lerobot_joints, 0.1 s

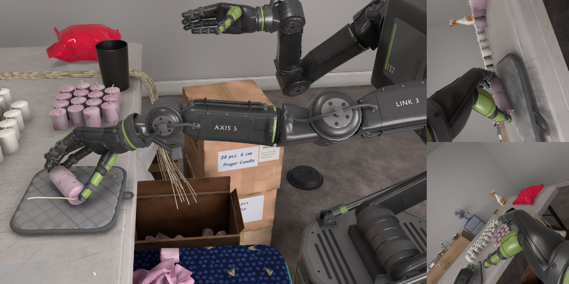R joints 41 18 -26 130 -9 -84 116, 551 -134 960, 82 56 -11, 56 -83 4, 96, tips 15 -12 123, 21 106 124, 4 106 125, -13 107 122, -28 104 102. L joints 79 3 -43 19 34 -29 -60, 835 200 774, 67 50 -54, -60 80 0, 88, tips 14 6 124, 21 -97 126, 4 -97 125, -12 -92 122, -27 -92 108. Torso joints 182. Camera 642 862 1275, -10 -83 -54, -99 12 0
{"right_j1.pos": 41.4, "right_j2.pos": 18.0, "right_j3.pos": -25.8, "right_j4.pos": 129.6, "right_j5.pos": -9.0, "right_j6.pos": -83.8, "right_j7.pos": 116.3, "right_grip.pos": 100, "right_thumb_x.pos": 14.9, "right_thumb_y.pos": -12.0, "right_thumb_z.pos": 123.1, "right_index_x.pos": 21.1, "right_index_y.pos": 105.6, "right_index_z.pos": 124.2, "right_middle_x.pos": 3.9, "right_middle_y.pos": 106.3, "right_middle_z.pos": 125.3, "right_ring_x.pos": -12.6, "right_ring_y.pos": 106.7, "right_ring_z.pos": 121.6, "right_little_x.pos": -28.2, "right_little_y.pos": 104.3, "right_little_z.pos": 102.2, "left_j1.pos": 79.0, "left_j2.pos": 3.4, "left_j3.pos": -42.7, "left_j4.pos": 19.0, "left_j5.pos": 34.3, "left_j6.pos": -29.0, "left_j7.pos": -59.8, "left_grip.pos": 92, "left_thumb_x.pos": 14.3, "left_thumb_y.pos": 6.3, "left_thumb_z.pos": 124.3, "left_index_x.pos": 21.4, "left_index_y.pos": -97.2, "left_index_z.pos": 125.5, "left_middle_x.pos": 3.7, "left_middle_y.pos": -97.2, "left_middle_z.pos": 125.2, "left_ring_x.pos": -12.5, "left_ring_y.pos": -91.6, "left_ring_z.pos": 121.7, "left_little_x.pos": -27.4, "left_little_y.pos": -92.1, "left_little_z.pos": 108.2, "t1.pos": 181.5}

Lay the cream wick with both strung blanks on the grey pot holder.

{"right_j1.pos": 41.4, "right_j2.pos": 18.0, "right_j3.pos": -25.8, "right_j4.pos": 129.6, "right_j5.pos": -9.0, "right_j6.pos": -83.8, "right_j7.pos": 116.3, "right_grip.pos": 100, "right_thumb_x.pos": 14.9, "right_thumb_y.pos": -12.0, "right_thumb_z.pos": 123.1, "right_index_x.pos": 21.1, "right_index_y.pos": 105.6, "right_index_z.pos": 124.2, "right_middle_x.pos": 3.9, "right_middle_y.pos": 106.3, "right_middle_z.pos": 125.3, "right_ring_x.pos": -12.6, "right_ring_y.pos": 106.7, "right_ring_z.pos": 121.6, "right_little_x.pos": -28.2, "right_little_y.pos": 104.3, "right_little_z.pos": 102.2, "left_j1.pos": 79.4, "left_j2.pos": 3.1, "left_j3.pos": -42.5, "left_j4.pos": 17.6, "left_j5.pos": 35.0, "left_j6.pos": -28.3, "left_j7.pos": -60.9, "left_grip.pos": 76, "left_thumb_x.pos": 15.2, "left_thumb_y.pos": -7.9, "left_thumb_z.pos": 126.4, "left_index_x.pos": 21.2, "left_index_y.pos": -91.3, "left_index_z.pos": 126.5, "left_middle_x.pos": 3.7, "left_middle_y.pos": -90.1, "left_middle_z.pos": 125.2, "left_ring_x.pos": -12.5, "left_ring_y.pos": -91.5, "left_ring_z.pos": 121.7, "left_little_x.pos": -27.5, "left_little_y.pos": -92.9, "left_little_z.pos": 108.2, "t1.pos": 181.5}
